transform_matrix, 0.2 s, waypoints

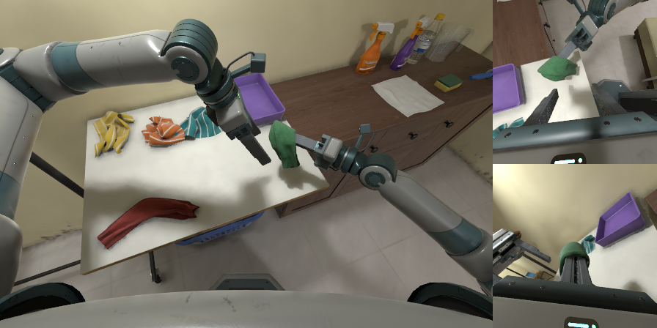R 539 -95 983, 56 82 -11, 36 -36 -86, 4. L 458 -32 1032, 3 -45 -89, -98 -21 7, 85. Base. Head 0 56. Camera 126 -1 1443, 56 0 -83, 0 -100 0
right matrix: 0.746 0.362 0.559 0.539 -0.442 -0.360 0.822 -0.095 0.499 -0.860 -0.109 0.983; gripper: 0.004
left matrix: 0.219 -0.975 0.029 0.458 -0.870 -0.208 -0.446 -0.032 0.441 0.073 -0.894 1.032; gripper: 0.085
base: 0.000 0.000 0.000
head: 0.000 0.977

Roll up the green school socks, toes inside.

right matrix: 0.746 0.360 0.560 0.539 -0.443 -0.359 0.822 -0.095 0.497 -0.861 -0.109 0.983; gripper: 0.000
left matrix: 0.373 -0.925 0.078 0.449 -0.776 -0.356 -0.521 -0.036 0.509 0.134 -0.850 1.022
head: 0.001 0.977
